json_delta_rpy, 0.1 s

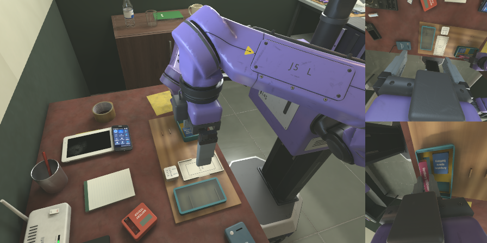R 394 -94 58, -35 -1 -94, 93 8 -35, 17. L 481 211 301, 0 0 -100, 0 -100 0, 94. Base. Camera 577 484 643, -17 -69 -71, -97 23 1

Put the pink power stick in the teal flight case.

{"right": {"position": {"x": -0.3, "y": 0.4, "z": -3.3}, "grip": 0.08}}
